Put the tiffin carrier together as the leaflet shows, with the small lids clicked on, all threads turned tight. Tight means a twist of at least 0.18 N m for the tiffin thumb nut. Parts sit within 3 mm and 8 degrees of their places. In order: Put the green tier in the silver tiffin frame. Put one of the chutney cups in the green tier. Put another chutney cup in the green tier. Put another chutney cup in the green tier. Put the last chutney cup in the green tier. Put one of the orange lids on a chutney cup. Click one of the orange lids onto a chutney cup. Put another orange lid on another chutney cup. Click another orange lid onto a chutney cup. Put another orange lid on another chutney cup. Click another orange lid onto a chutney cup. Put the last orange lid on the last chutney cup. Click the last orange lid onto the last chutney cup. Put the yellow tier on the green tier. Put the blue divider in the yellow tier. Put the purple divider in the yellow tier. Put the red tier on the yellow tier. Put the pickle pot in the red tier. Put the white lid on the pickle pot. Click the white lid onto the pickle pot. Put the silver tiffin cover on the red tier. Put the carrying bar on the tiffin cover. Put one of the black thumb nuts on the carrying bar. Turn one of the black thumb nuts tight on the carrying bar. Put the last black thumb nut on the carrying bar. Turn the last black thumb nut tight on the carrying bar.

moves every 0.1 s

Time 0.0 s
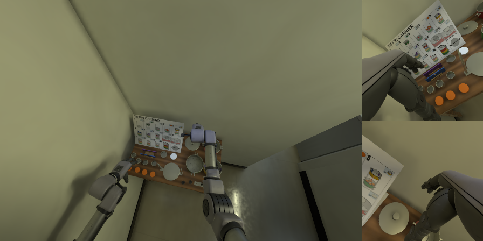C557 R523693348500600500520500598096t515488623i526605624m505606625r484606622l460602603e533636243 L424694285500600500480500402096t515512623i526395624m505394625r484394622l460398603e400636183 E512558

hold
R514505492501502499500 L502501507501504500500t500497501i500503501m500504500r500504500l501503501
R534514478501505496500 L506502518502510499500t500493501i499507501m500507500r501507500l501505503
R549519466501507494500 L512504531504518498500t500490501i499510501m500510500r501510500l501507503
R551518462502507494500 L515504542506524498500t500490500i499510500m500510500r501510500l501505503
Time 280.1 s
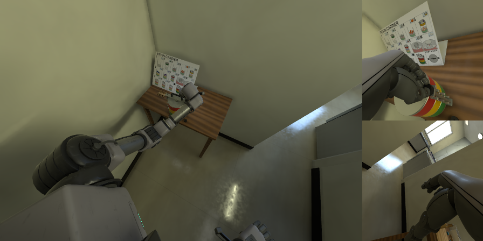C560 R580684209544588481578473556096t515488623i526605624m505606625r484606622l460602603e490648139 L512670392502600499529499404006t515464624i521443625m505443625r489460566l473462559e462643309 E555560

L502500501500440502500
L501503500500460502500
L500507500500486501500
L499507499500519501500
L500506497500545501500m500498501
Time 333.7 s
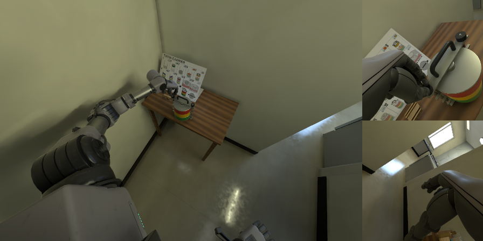C560 R583685208544588481578473556096t515488623i526605624m505606625r484606622l460602603e493649137 L489672402499600500413499451001t515463624i521446623m505446624r489460560l473463555e416621327 E555560

L497504501500549500500t501497499m500497501l500499498
L498504501500549500500t500498499i500496501r500499499
L499501500500537499500m500498501r500500501l500499500
L500496499500517499500t500495499i500499501m500499501r500500502
L500495500500491500500t500490497i500502500m500502499r500500501
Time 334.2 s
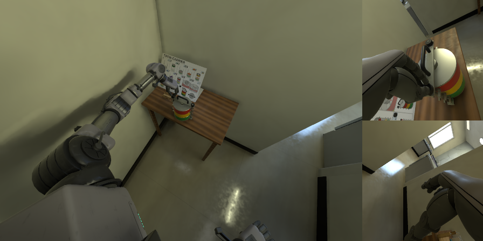C560 R583685208544588481579473556096t515488623i526605624m505606625r484606622l460602603e493649137 L488672402500600500400500507002t515461623i521443624m505444625r488459559l473461554e430618334 E555560

L500497500500467501500t500503501i500499501m500498501r500500502l500500502
L500500499500454501500r500501506l500501505
L502500498501451499500
L504499499501451498500l500501504
L503499499501447499500
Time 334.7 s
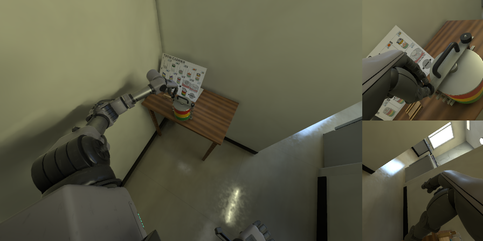C560 R583685208544588481579473556096t515488623i526605624m505606625r484606622l460602603e493649137 L489671402500600499427499431006t515464624i521442625m505442625r489460565l473463559e415621327 E555560

L502500500501444500500r500500501
L502500501501441500500
L502500502500439500500
L501500502500438501500
L501500501500436501500
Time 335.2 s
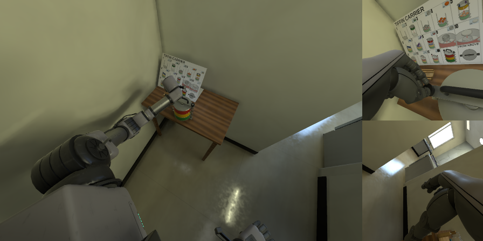C560 R583685208544588481578473556096t515488623i526605624m505606625r484606622l460602603e493649137 L489671403501600500526499403006t515464624i521442625m505442625r489460566l473463560e438638318 E555560

L501500500500438501500
L501500500500438501500
L501502500499452502500
L501507500499476502500
L499508499499510502500
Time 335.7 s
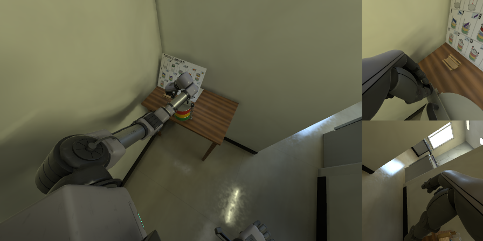C560 R583685208544588481578473556096t515488623i526605624m505606625r484606622l460602603e493649137 L489672404500600500585500447005t515464624i521443625m505443625r489460566l473463560e467634321 E555560

L499506498500539501500
L500505497499557500500
L500505496499563500500
L499505496499563500500
L499505496499563500500i500497501m500497501
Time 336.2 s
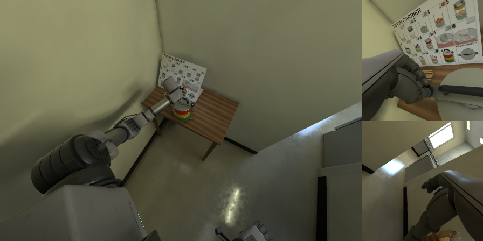C560 R583685208544588481579473556096t515488623i526605624m505606625r484606622l460602603e493649137 L489672403500600501500501400005t516465625i521444624m505444624r489460566l473463560e439639317 E555560

L498505496499563500500t499499500
L498505496499561500500i500496502m500497502
L497505496499558500500m500497502
L497505497499553500500i500495502
L497506498499550500500
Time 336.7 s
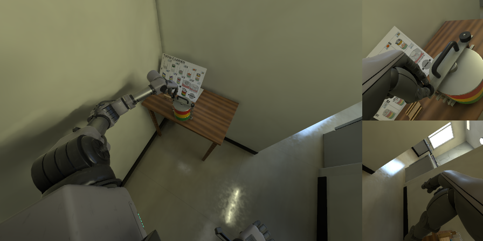C560 R583685208544588481578473556096t515488623i526605624m505606625r484606622l460602603e493649137 L489672403499600500416500446005t515464625i521444625m505443625r489460566l473463560e416622327 E555560

L497506499499549500500m500497501
L497506499499551500500
L499504497499543500500i500496501
L500499495499523499500
L500497495
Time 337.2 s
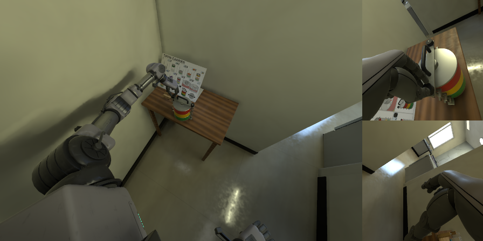C560 R583685208544588481578473556096t515488623i526605624m505606625r484606622l460602603e493649137 L488671402500600500400500507008t515464625i522439626m505441626r489460566l473463560e430618334 E555560

Li500501500
Li500503499m500501500
L500499501m500502499
hold
L500500501501491501500
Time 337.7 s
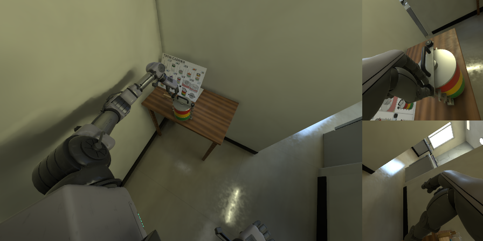C560 R583685208544588481578473556096t515488623i526605624m505606625r484606622l460602603e493649137 L488671402500600500400500507006t515464625i521442625m505442625r489460566l473463560e430618335 E555560

L501500501501473501500
L500501500500457500500
L501500499500452499500
L503499499500451499500
L504500499501448499500
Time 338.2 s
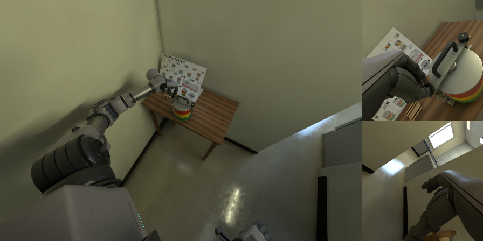C560 R583685208544588481579473556096t515488623i526605624m505606625r484606622l460602603e493649137 L489671402499600499423499436006t515464625i521442625m505442625r489460566l473463560e416621328 E555560

L503501500501446499500
L502500501501441500500
L501500502500438500500
L501500501500438500500
L501500501500437501500
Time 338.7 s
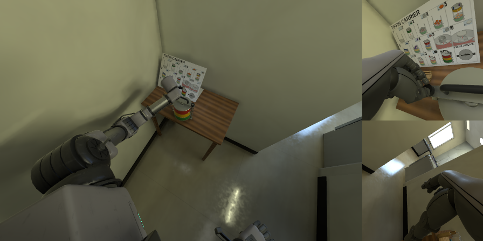C560 R583685208544588481579473556096t515488623i526605624m505606625r484606622l460602603e493649137 L489671403501600500508499400006t515464625i521442625m505442625r489460566l473463560e436638318 E555560

L501500501500438502500
L501500501500437502500
L501502500499445502500
L501505499499468501500
L500508499500499501500
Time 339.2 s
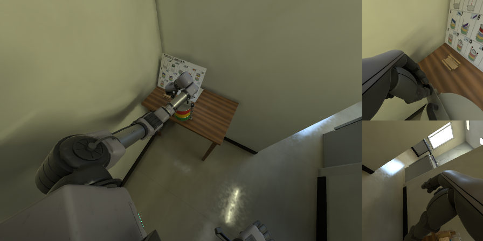C560 R583685208544588481578473556096t515488623i526605624m505606625r484606622l460602603e492649137 L490672404501600500585500447006t515464625i521442625m505442625r489460566l473463560e467634321 E555560

L499507498500531501500
L499505498499552501500
L499504497499561501500
L499504497500563500500m500497503
L498504497500564500500m500496503
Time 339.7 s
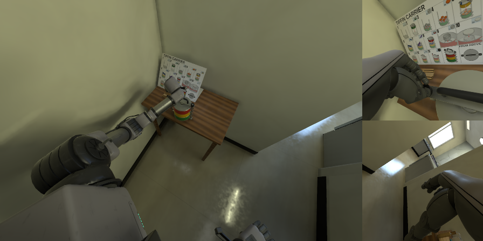C560 R583685208544588481579473556096t515488623i526605624m505606625r484606622l460602603e493649137 L490672403500600501507501400006t515465625i521442625m505446624r489460566l473463560e441640317 E555560

L497504497499563500500m500495503
L497504497499562500500t499498499m500494503
L497504497500560500500m500493503
L496504499500554500500
L496504500500550500500t498497499m500493504
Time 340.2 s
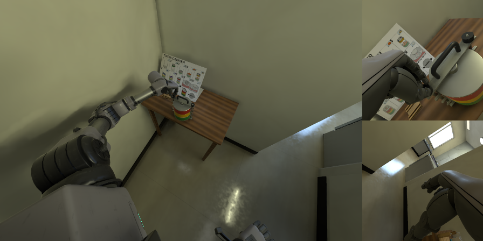C560 R583685208544588481578473556096t515488623i526605624m505606625r484606622l460602603e493649137 L489672402499600500419499442006t516465624i521442625m505445624r489460566l473463560e417624326 E555560

L496504501500550500500m500492504
L496504502500550500500
L498503501499547499500i500501500m500491505
L500499499499530499500
L500496497499508500500t501501500
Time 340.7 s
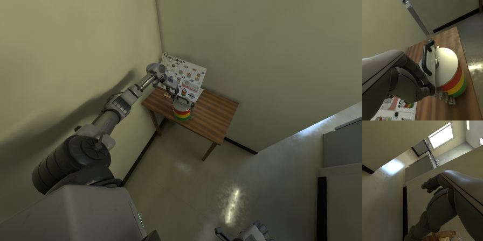C560 R583685208544588481578473556096t515488623i526605624m505606625r484606622l460602603e493649137 L488671403500600500400500507006t514462624i521442626m505441627r489460566l473463560e430619334 E555560

L500497498500480501500t501501501
L500499499500461500500
L501500498500453499500m500504498
L502499499500450499500m500506497
L504499499500450499500
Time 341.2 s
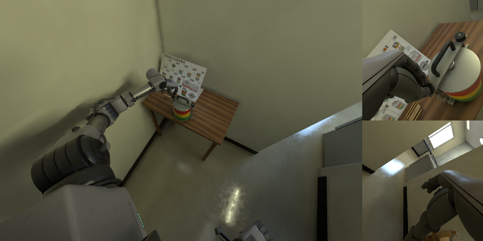C560 R582685208544588481579473556096t515488623i526605624m505606625r484606622l460602603e493649137 L488671403499600499416499446007t515463625i521443626m505440627r489460566l473463560e416620328 E555560

L503500500501447499500
L502500501501443500500
L502500501501440500500
L502500501501437500500
L501500501500436501500
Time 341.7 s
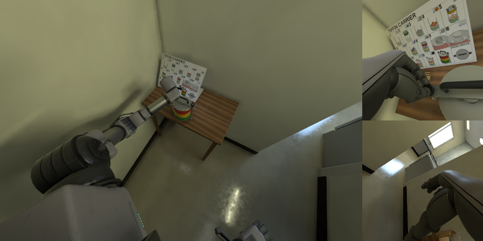C560 R583685208544588481579473556096t515488623i526605624m505606625r484606622l460602603e493649137 L489671403501600500513500401006t515463625i521443626m505442626r489460566l473463560e434637318 E555560

L501500501500438501500
L501500501500438501500
L501501501499441501500
L501503500499462502500
L501507499499488502500
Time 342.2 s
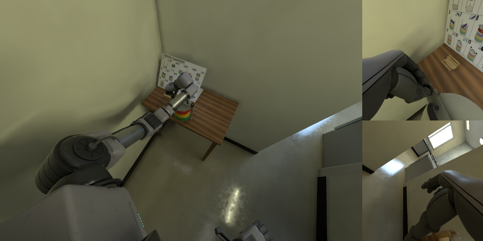C560 R583685208544588481578473556096t515488623i526605624m505606625r484606622l460602603e493649137 L489672404501600500585500447006t515463625i521443626m505442626r489460566l473463560e466634321 E555560

L500508498500522501500
L499505498499547500500
L499505496499561500500i500498500
L499505496499563501500
L499505496500563501500i500497501
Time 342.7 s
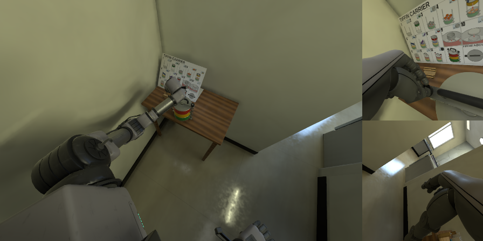C560 R583685208544588481579473556096t515488623i526605624m505606625r484606622l460602603e493649137 L490672403499600501515501401005t516464625i521444624m505444624r489460566l473463560e443640317 E555560

L499505497499563500500i500497501m500497501
L498505497499563500500t499499499i500496501
L497505497499561500500m500497502
L497504498499557500500i500495502m500497502
L497505499499552500500m500497502
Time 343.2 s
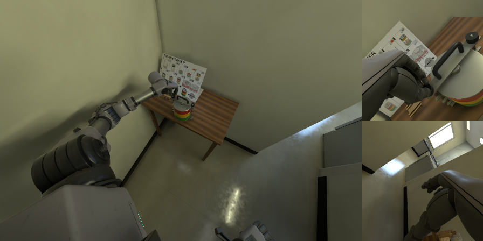C560 R583685208544588481579473556096t515488623i526605624m505606625r484606622l460602603e493649137 L489672403499600500427499432006t515465624i521444624m505444625r489460566l473463560e417624325 E555560

L497505499499549500500t499498499i500495502m500496502
L497505499499548500500
L497505499499549500500m500496502
L499502498500535499500t500500501
L501498496t501501501
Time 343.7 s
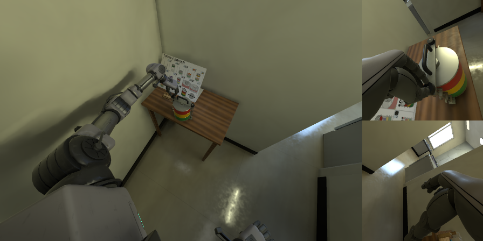C560 R583685208544588481578473556096t515488623i526605624m505606625r484606622l460602603e493650137 L488672403500600501400500504007t514463624i522440626m505442626r489460566l473463560e430619334 E555560

L500496496499504500500i500499500
Li500503499
L501498501m500502499
hold
L500500500500499500500m500502499
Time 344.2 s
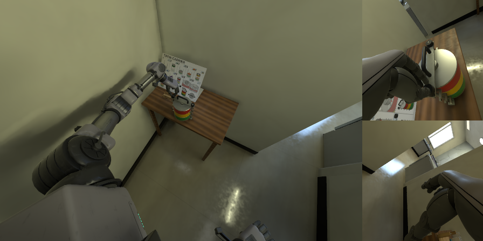C560 R583685208544588481578473556096t515488623i526605624m505606625r484606622l460602603e493649137 L489671402500600500400500508007t515464624i521442625m505442626r489460566l473463560e430618335 E555560

L499501501500484500500
L500501501500465501500
L500501499500454500500
L502500498501451499500
L503499499501450499500
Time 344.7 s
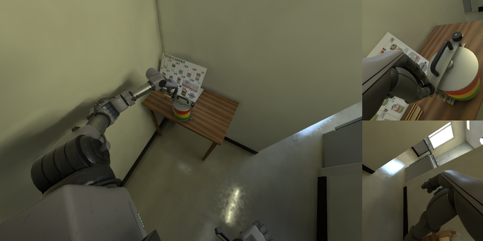C560 R583685208544588481579473556096t515488623i526605624m505606625r484606622l460602603e493649137 L489671403499600500417499444006t515464624i521442625m505442626r489460566l473463560e417620329 E555560

L503500499501447499500
L502500500501443499500
L502500501501439500500
L502499502501439500500
L502499502500438501500
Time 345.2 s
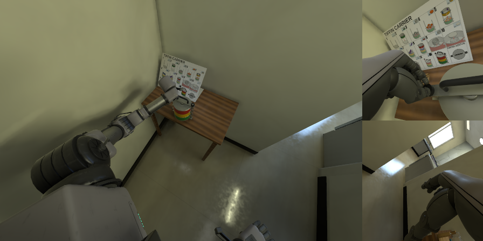C560 R583685208544588481578473556096t515488623i526605624m505606625r484606622l460602603e493649137 L489671403501600500506500400006t515464624i521442625m505442626r489460566l473463560e432636319 E555560

L501500501500437501500
L501500501500437501500
L501500501500438501500
L501503500500456502500
L500507499
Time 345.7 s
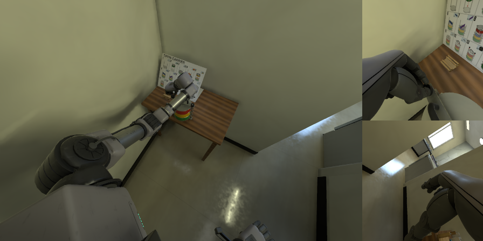C560 R583685208544588481578473556096t515488623i526605624m505606625r484606622l460602603e493649137 L490672404501600501584500446006t515464624i521442625m505442626r489460566l473463560e466634320 E555560

L499509498499512501500
L499506498499541501500
L500505497500557500500
L499504497500563500500
L499504497499563500500m500496502
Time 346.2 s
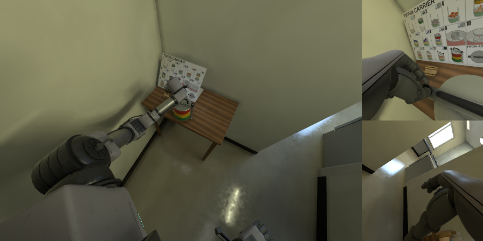C560 R583685208544588481579473556096t515488623i526605624m505606625r484606622l460602603e493649137 L490672403500600500520500402005t516465625i521442625m505446624r489460566l473463560e446640317 E555560

L498504497500565501500t499499500m500495503
L498504497500562500500t498499500
L497504497500561500500m500494503
L497504498499557500500t498498499m500494503
L496504500500553500500m500493503
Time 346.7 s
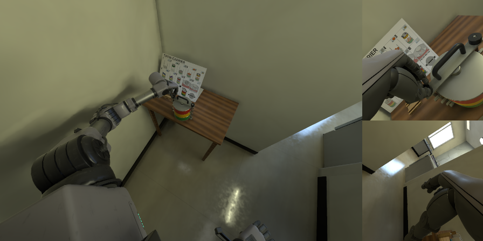C560 R583685208544588481579473556096t515488623i526605624m505606625r484606622l460602603e493649137 L490672402499600500425499434006t516465625i521442625m505445624r489460566l473463560e418625325 E555560

L496504501500550500500m500493504
L496504501500549500500t497497499m500492504
L497504501500550500500
L498501500500541499500i500501500m500492505
L500497499499523499500m500492505
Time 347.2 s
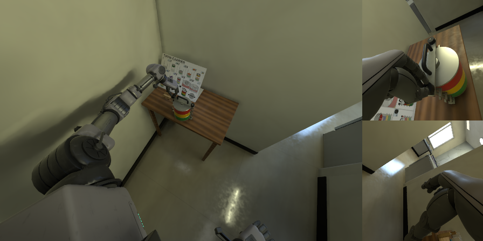C560 R583685208544588481578473556096t515488623i526605624m505606625r484606622l460602603e493649137 L488672403500600501400500506005t513462624i521441626m505443626r489460566l473463560e429619334 E555560

L500496499499496500500t501501501m500492504
L501498499500471500500
L500500499500456500500m500502499
L501499498500452499500m500506497
L503499499500452499500t501500500
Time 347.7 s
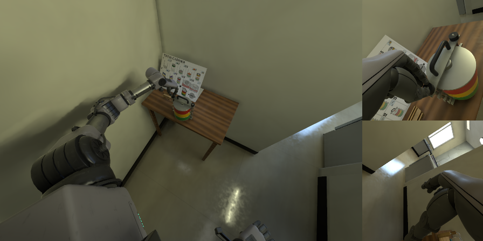C560 R583685208544588481579473556096t515488623i526605624m505606625r484606622l460602603e493649137 L488671403499600500414499449007t514464625i521443625m505440627r489460566l473463560e417619329 E555560

L503500499500448499500m500504498
L503500500501444499500
L502500501501441500500
L501500502501439500500
L501500501500437501500
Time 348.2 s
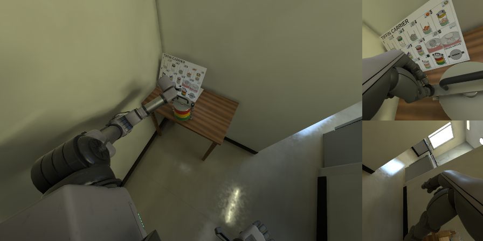C560 R583685208544588481579473556096t515488623i526605624m505606625r484606622l460602603e493649137 L489671403501600500499500400005t515463625i521443625m505443625r489460566l473463560e429636319 E555560

L501500501500438501500
L502500501499437501500
L501500501499436501500
L501501500499447502500
L501506499500472502500
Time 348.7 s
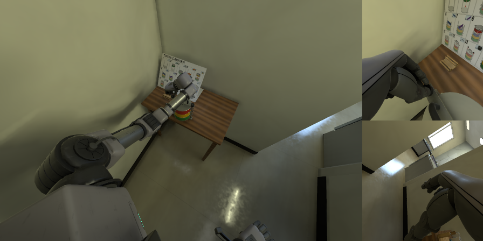C560 R583685208544588481578473556096t515488623i526605624m505606625r484606622l460602603e492649137 L489671404501600501581499441005t515463625i521443625m505443625r489460566l473463560e465635320 E555560

L500508498500503501500
L499507498499534501500
L500505497499554501500i500499500
L500505497499562501500m500498501
L499505496499564500500i500497501m500497501
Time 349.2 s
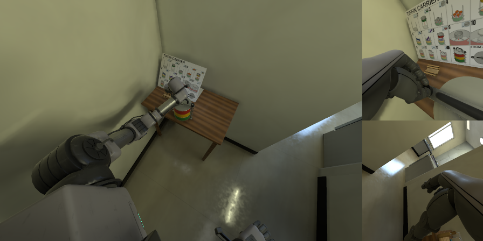C560 R583685208544588481579473556096t515488623i526605624m505606625r484606622l460602603e493649137 L490672404500600501527501404005t516465625i521445624m505445624r489460566l473463560e448640317 E555560

L498505497499563500500i500496501
L498505496499563500500t499498499m500496502
L498505496499561500500i500495502
L498505497499559500500m500496502
L497505498499554500500t499498499
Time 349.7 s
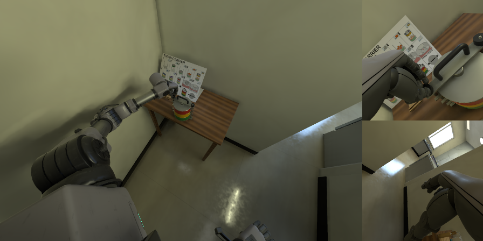C560 R583685208544588481579473556096t515488623i526605624m505606625r484606622l460602603e493649137 L489673403499600500428499430006t516464624i522440626m505444624r489460566l473463560e418626324 E555560

L497504498499550500500i500501500m500495503
L497504499499549499500i500502499
L498504500500551499500i500503499
L499502499500545499500t498499500m500494504
L501498497499527499500i500504499m500493504
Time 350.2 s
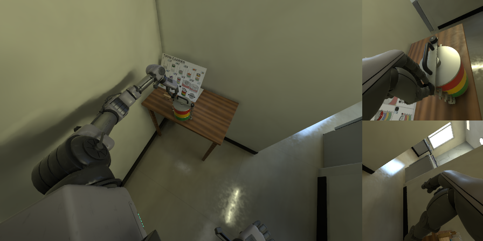C560 R583685208544588481578473556096t515488623i526605624m505606625r484606622l460602603e493649137 L488672403500600501400500503005t514463624i521441626m505444625r489460566l473463560e427619333 E555560

L501495497499511500500m500492504
Lt501501500
L500498500500501500500i500499500m500498500
Lm500503498
Lm500505497
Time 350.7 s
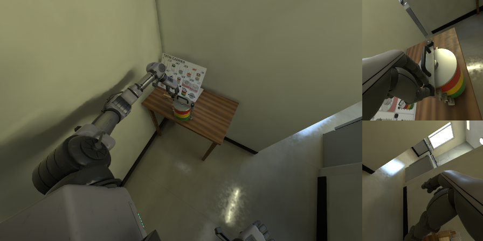C560 R583685208544588481578473556096t515488623i526605624m505606625r484606622l460602603e493649137 L488671403500600500400500508007t515464624i521443625m505440626r489460566l473463560e430618335 E555560

hold
hold
Lm500501500
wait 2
L498501501500479498500t500504500i500496500m500496500
L497501501501460495500t500507500i501493500m500493500
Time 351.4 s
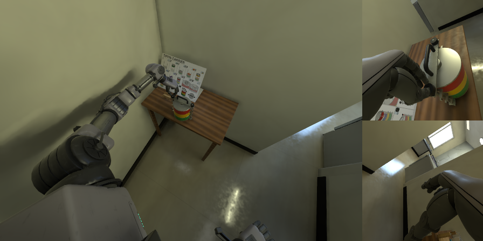C560 R583685208544588481578473556096t515488623i526605624m505606625r484606622l460602603e493649137 L488671403501600500401501489010t515466624i522440625m505441625r489460566l473463560e427618334 E555560

L497501498501453496500t500510500i501490500m500490500
L502499497501455497500t500510500i501490500m500490500
L505498498501454498500
L503500498501453498500
L501500500501452499500
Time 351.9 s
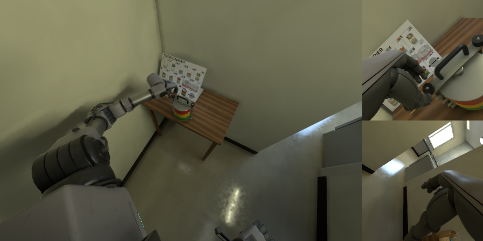C560 R582685208544588481579473556096t515488623i526605624m505606625r484606622l460602603e493649137 L488671402503600504440505420032t515477624i523429625m505429625r489460566l473463560e413623325 E555560

L501500501501450500500
L502499501500449500500
L502500500500449500500
L501503500500462501500
L501508500500481502500
